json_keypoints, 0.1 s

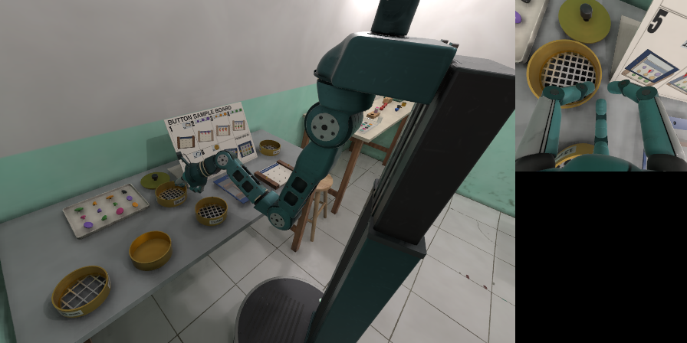R 568 -42 60, 60 -22 -77, -50 -86 -14, 24, tips 0 -21 151, 18 10 151, -18 10 151. Camera 26 540 666, 32 -76 -57, -89 -44 8
{"arm": {"points": [496.8, -16.0, 152.6, 579.4, -23.3, 63.0, 557.3, -61.4, 56.8], "thumb": [0.0, -20.7, 151.4], "index": [17.7, 10.2, 150.8], "middle": [-17.8, 10.2, 150.8]}}

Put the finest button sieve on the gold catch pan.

{"arm": {"points": [504.6, -18.9, 123.9, 584.9, -30.3, 33.8, 567.7, -60.0, 28.9], "thumb": [0.0, -13.4, 148.2], "index": [8.9, 5.1, 146.6], "middle": [-9.0, 5.2, 146.6]}}
